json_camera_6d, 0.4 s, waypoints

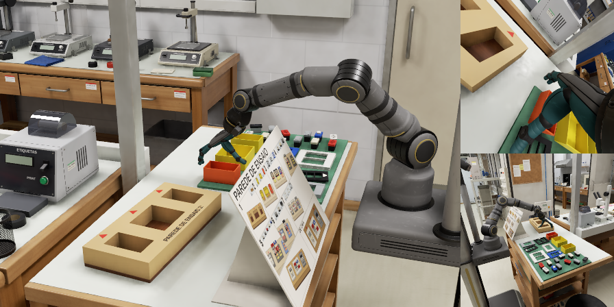R -22 35 1771, 17 94 31, -90 1 45, 81, tips 12 -31 90, 18 110 90, 3 110 92. Base. Camera 793, 0 -93 -38
{"arm": {"position": [-0.022, 0.035, 1.771], "rotation": [-0.414, 0.352, -0.840, -0.895, 0.012, 0.446], "gripper": 0.081, "thumb": [0.012, -0.031, 0.090], "index": [0.018, 0.110, 0.090], "middle": [0.003, 0.110, 0.092]}, "base": [0.000, 0.000, 0.000]}

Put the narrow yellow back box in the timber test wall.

{"arm": {"position": [-0.015, 0.020, 1.798], "rotation": [-0.409, 0.352, -0.842, -0.898, 0.008, 0.440], "gripper": 0.081, "thumb": [0.013, -0.028, 0.092], "index": [0.018, 0.107, 0.093], "middle": [0.003, 0.107, 0.094]}, "base": [0.000, 0.000, 0.000]}
